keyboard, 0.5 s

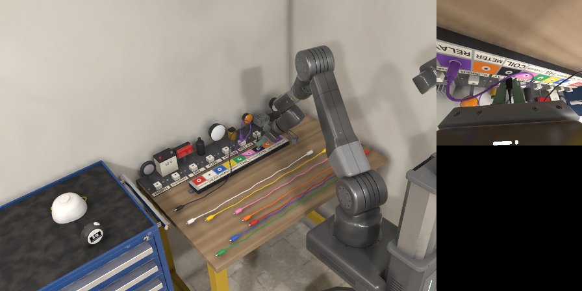R 74 1145 1549, -62 73 28, -41 0 -91, 13. Base. Camera 1205, -6 59 80, 100 9 0

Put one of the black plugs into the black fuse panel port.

> f22 s1 x13
